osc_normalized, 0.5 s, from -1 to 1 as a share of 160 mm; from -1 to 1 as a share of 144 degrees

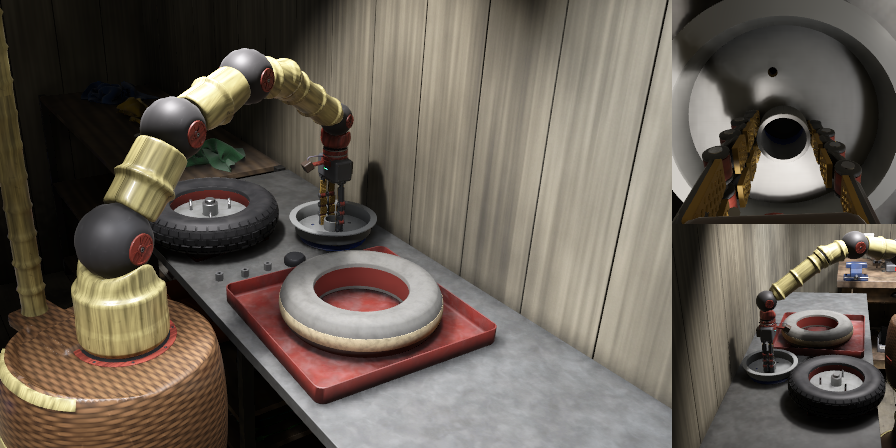R 787 121 48, -1 0 -100, -34 -94 0, 47. Base. Camera -600 -960 849, 72 55 -42, 62 -78 3

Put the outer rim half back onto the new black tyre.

[-0.010, 0.004, 0.428, 0.001, -0.003, 0.000, 0.43, 0.000, 0.000, 0.000]
